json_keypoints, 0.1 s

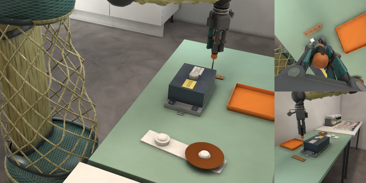R 832 95 1009, 0 1 -100, 72 -69 0, 30. Camera 1088 -1362 1701, -32 78 -54, 92 40 3
{"arm": {"points": [831.8, 93.9, 1128.9, 813.9, 112.0, 1008.9, 850.3, 77.1, 1008.8]}}

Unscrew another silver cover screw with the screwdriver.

{"arm": {"points": [832.0, 93.7, 1131.6, 817.7, 108.9, 1011.7, 846.9, 79.8, 1011.6]}}
